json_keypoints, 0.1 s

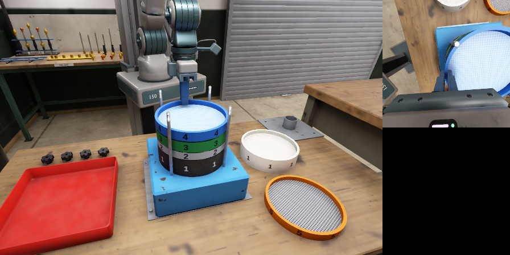R 452 -84 226, 0 -1 -100, 94 -33 0, 6. Base. Camera 943 -386 461, -72 48 -50, 55 83 1
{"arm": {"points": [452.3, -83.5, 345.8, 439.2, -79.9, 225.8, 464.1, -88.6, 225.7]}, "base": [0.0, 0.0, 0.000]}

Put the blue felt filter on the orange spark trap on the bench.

{"arm": {"points": [452.6, -83.5, 393.3, 443.0, -81.0, 273.3, 461.9, -87.6, 273.4]}, "base": [-0.1, 0.0, 0.000]}
